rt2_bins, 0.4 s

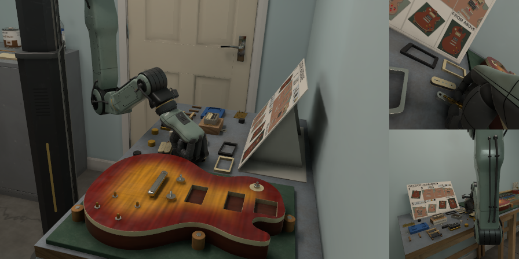R 310 -362 -3, 0 0 -100, 69 -72 1, 1, tips 23 41 127, 24 70 130, 8 52 80, -14 49 72. Base. Camera 83 -1264 498, 24 89 -39, 97 -24 5

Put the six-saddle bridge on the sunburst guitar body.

0 127 129 139 128 128 128 255 128 128 128 128 128 128 128 129 126 128 129 125 128 128 128
